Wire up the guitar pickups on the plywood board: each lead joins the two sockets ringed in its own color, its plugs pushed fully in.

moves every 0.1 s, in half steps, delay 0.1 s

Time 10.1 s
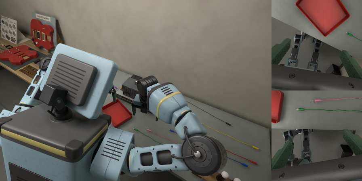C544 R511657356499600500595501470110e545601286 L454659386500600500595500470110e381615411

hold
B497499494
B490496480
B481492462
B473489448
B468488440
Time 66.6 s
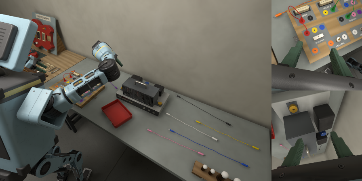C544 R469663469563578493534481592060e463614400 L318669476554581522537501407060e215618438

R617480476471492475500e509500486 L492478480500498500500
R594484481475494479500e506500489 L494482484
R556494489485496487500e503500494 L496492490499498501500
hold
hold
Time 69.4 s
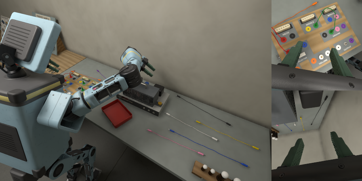C544 R532658449578557474531500595060e492614387 L350663470554582519533500406060e242617442

B507465486
B508464485
B508462484
B508461484
B508461484
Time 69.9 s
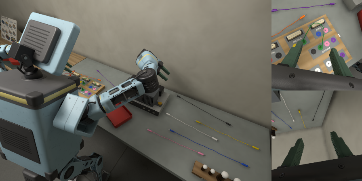C544 R557658437576557470536500593060e513614378 L376663469555582516528500404060e266617447

B508461483
B508460483
B508460483
B509460484
B509460484
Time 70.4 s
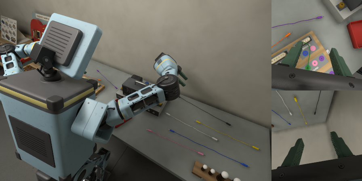C544 R584658422574557465542500591060e536614366 L405663465556582513522500402060e294617450

B508460484
B508461484
B508462484
B508463484
L499500501 B507464485
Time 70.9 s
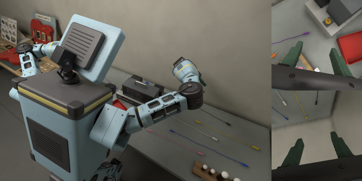C544 R609658406572557461548500588060e558614353 L434663460556582509516500401060e322617452

B507465486
B507467486
B507469487
B506471488
R499500501 B506473489
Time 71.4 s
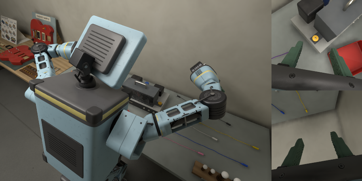C544 R630658392570557457552500585060e576614341 L457663455557582506511500401060e346617452

B505475489
B505477490
B504479491
B504481493
B504484494
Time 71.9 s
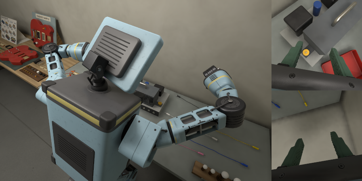C544 R643658381568557455555500583060e589614331 L473663450557582504507500400060e363617452

B503487495
B502490496
B501493497
B501496498
hold
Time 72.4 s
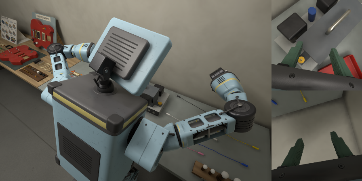C544 R650658376567557453557500582060e595614327 L481663448557582503505500400060e372617451

hold
hold
hold
hold
hold
